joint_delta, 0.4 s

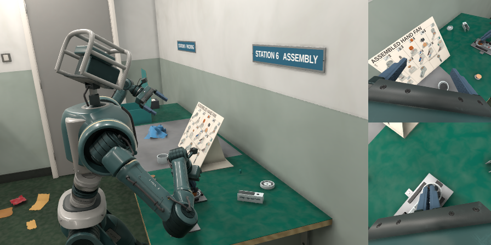R joints 40 35 -62 130 -141 79 26, 373 -27 64, 35 43 -83, 78 -63 0, 4. L joints -17 58 65 123 101 -90 135, 350 421 315, 71 -40 -57, -68 -61 -41, 110. Torso joints 373. Base. Camera 38 -1219 694, 25 93 -28, 96 -28 -7

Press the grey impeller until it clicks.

R505496501498508509501503 L501501500500501500501500 B500500500
